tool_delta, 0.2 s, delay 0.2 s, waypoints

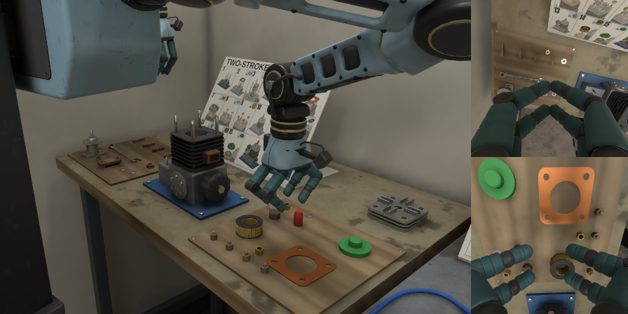R 87 340 676, -1 100 1, -78 0 -62, 35, tips 19 -25 110, 19 26 111, -19 25 110, -19 -26 111. L -203 167 1134, 0 100 0, 79 0 -61, 0, tips 19 8 129, 19 -5 128, -19 -6 129, -19 7 129. Base. Camera 412, 0 34 94, 100 0 0

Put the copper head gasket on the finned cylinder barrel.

R574501545501501501501t500500499i500500499m500500499r500500500 L500499500500500500500t500489494i500517490m500518489r500482489 B501500500
